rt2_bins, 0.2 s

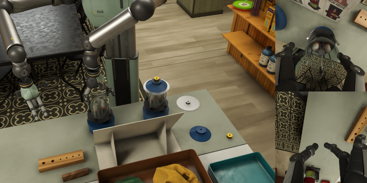R 532 -353 203, 0 0 -100, 75 66 0, 15, tips 0 -17 145, 23 96 135, 0 16 147, -23 103 129. L 447 -45 216, -2 2 -100, 62 -79 -3, 86, tips 0 54 145, 23 -79 145, 0 -50 147, -23 -80 145. Base. Camera 1528 268 1146, -77 -8 -63, -8 100 -2

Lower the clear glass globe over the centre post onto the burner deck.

0 128 128 128 128 128 128 225 128 128 128 128 128 128 128 128 128 128 128 128 128 128 125 128 128 128 110 128 128 128 128 128 128 128 128 128 128 128 128 128 128 128
